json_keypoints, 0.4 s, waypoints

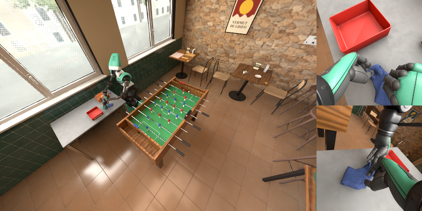R 493 140 56, 2 13 -99, 70 70 11, 4, tips 15 33 124, 16 60 125, 6 43 74, -10 40 66, -22 39 59. L 553 190 43, -39 -36 -85, -90 -4 43, 0, tips 19 -44 122, 21 -60 126, 5 -55 125, -12 -50 122, -28 -52 109. Base. Camera 635 1816 1436, -41 -53 -74, -74 67 -6
{"right": {"points": [490.4, 124.0, 175.0, 484.7, 131.7, 54.8, 501.4, 148.4, 57.4], "thumb": [15.0, 33.0, 124.5], "index": [15.8, 60.1, 125.5], "middle": [6.5, 43.5, 74.4], "ring": [-9.8, 40.3, 66.1], "little": [-21.6, 39.4, 59.2]}, "left": {"points": [599.7, 233.1, 144.8, 543.6, 189.4, 47.7, 561.6, 190.1, 39.0], "thumb": [18.6, -43.7, 121.9], "index": [21.0, -60.1, 126.3], "middle": [4.8, -55.0, 125.0], "ring": [-12.2, -50.2, 121.9], "little": [-27.8, -52.0, 109.0]}, "base": [0.0, 0.0, 0.000]}

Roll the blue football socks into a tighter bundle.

{"right": {"points": [477.5, 137.6, 177.2, 473.1, 142.3, 56.8, 489.6, 159.5, 59.2], "thumb": [15.4, 32.5, 124.3], "index": [15.7, 60.8, 125.4], "middle": [6.5, 43.4, 74.4], "ring": [-9.8, 40.4, 65.7], "little": [-21.4, 39.5, 59.3]}, "left": {"points": [599.8, 233.1, 144.8, 543.6, 189.3, 47.7, 561.6, 190.1, 39.0], "thumb": [21.1, -75.8, 102.7], "index": [19.6, -34.0, 114.5], "middle": [5.0, -43.6, 119.1], "ring": [-12.2, -50.1, 121.9], "little": [-27.7, -51.9, 109.0]}, "base": [-0.2, 0.0, 0.000]}
